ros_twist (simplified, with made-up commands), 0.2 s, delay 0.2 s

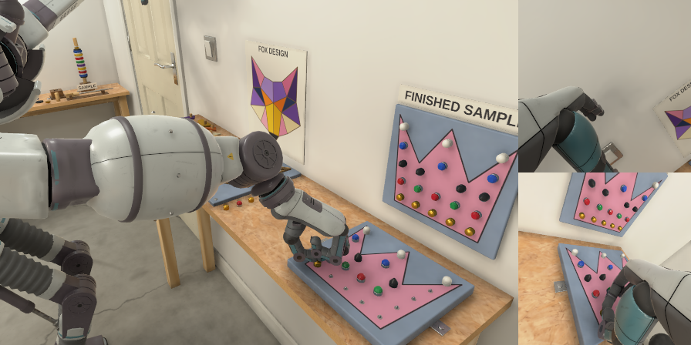R 584 -704 867, 1 -1 -100, 78 -63 1, 0, tips 23 49 130, 28 64 132, 9 54 84. L 557 97 1346, 36 3 -93, -93 0 -36, 119, tips 22 14 152, 30 -130 154, 6 -130 154. Base. Camera 250 -1147 1346, 39 80 -46, 89 -45 -3

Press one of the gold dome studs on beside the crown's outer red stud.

right_twist: {linear: {x: -0.001, y: 0.019, z: 0.105}, angular: {x: 0.00, y: 0.00, z: 0.00}}
right_gripper: {position: 0.000}
right_thumb: {thumb_x: -0.005, thumb_y: -0.019, thumb_z: 0.017}
right_index: {index_x: -0.005, index_y: 0.026, index_z: 0.019}
right_middle: {middle_x: 0.000, middle_y: 0.000, middle_z: 0.000}
left_twist: {linear: {x: 0.000, y: 0.000, z: 0.000}, angular: {x: 0.00, y: 0.00, z: 0.00}}
left_gripper: {position: 0.119}
left_thumb: {thumb_x: 0.000, thumb_y: 0.000, thumb_z: 0.000}
left_index: {index_x: 0.000, index_y: 0.000, index_z: 0.000}
left_middle: {middle_x: 0.000, middle_y: 0.000, middle_z: 0.000}
cmd_vel: {linear: {x: 0.000, y: 0.000}, angular: {z: 0.00}}
